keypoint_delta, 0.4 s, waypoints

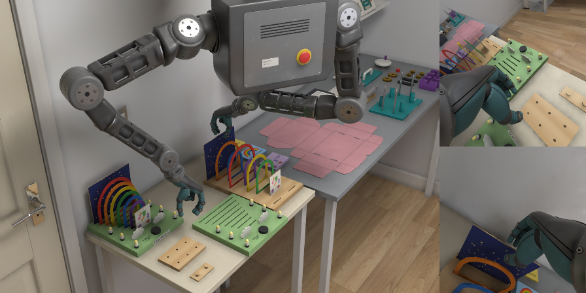R -23 1057 1927, -11 99 8, -78 -14 61, 24, tips 15 27 125, 24 67 125, 6 67 125, -10 40 66. L -130 1111 1499, -16 97 -20, -82 -24 -52, 40, tips 15 -19 124, 24 -74 125, 6 -74 125, -10 -40 66. Base. Camera 1244, -1 50 87, 100 3 0

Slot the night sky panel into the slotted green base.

R492515504489498510513502491t500509500i500494500m500491500r500500500 L500500500t500500500i500500500m500499500r500500500 B500500500
